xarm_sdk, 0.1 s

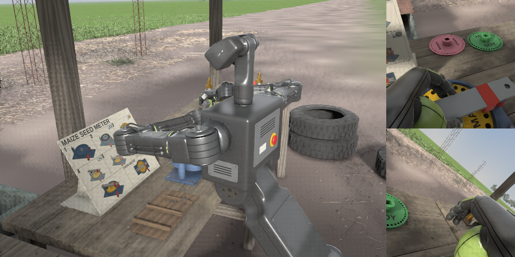R 453 -454 189, 41 -24 -88, 76 -44 47, 61, tips 15 9 124, 24 84 126, 6 85 125, -10 40 66, -21 39 60. L 340 -177 122, 3 -57 -82, -99 -11 5, 31, tips 15 -24 124, 23 -73 125, 6 -67 125, -10 -43 56, -22 -42 51. Base. Camera -461 993 714, 53 -77 -35, -83 -56 -2
right.set_servo_cartesian([453.2, -454.5, 188.6, 151.7, 0.1, 59.9])
right.set_gripper_position(537)
right.move_thumb(14.7, 8.8, 124.3)
right.move_index(23.7, 84.2, 125.6)
right.move_middle(6.5, 84.6, 125.5)
right.move_ring(-9.9, 40.3, 66.1)
right.move_little(-21.0, 38.7, 60.1)
left.set_servo_cartesian([339.8, -177.0, 122.2, 176.7, -34.4, -81.5])
left.set_gripper_position(277)
left.move_thumb(14.5, -23.6, 123.8)
left.move_index(22.6, -72.5, 125.2)
left.move_middle(5.6, -67.1, 124.6)
left.move_ring(-9.9, -43.1, 55.5)
left.move_little(-21.9, -42.0, 50.6)
base.move(0.0, 0.0, 0.0)

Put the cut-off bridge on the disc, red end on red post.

right.set_servo_cartesian([453.1, -454.3, 188.8, 151.7, 0.1, 59.9])
right.set_gripper_position(540)
right.move_thumb(14.8, 8.4, 124.3)
right.move_ring(-9.9, 40.4, 66.2)
right.move_little(-20.7, 38.7, 60.0)
left.set_servo_cartesian([339.9, -175.9, 121.1, 176.7, -34.4, -81.5])
left.set_gripper_position(145)
left.move_thumb(20.9, -54.6, 112.9)
left.move_index(20.9, -51.2, 119.0)
left.move_middle(5.8, -56.8, 120.4)
left.move_ring(-10.1, -43.4, 55.4)
left.move_little(-21.2, -41.1, 51.3)
base.move(0.0, -0.2, 0.0)
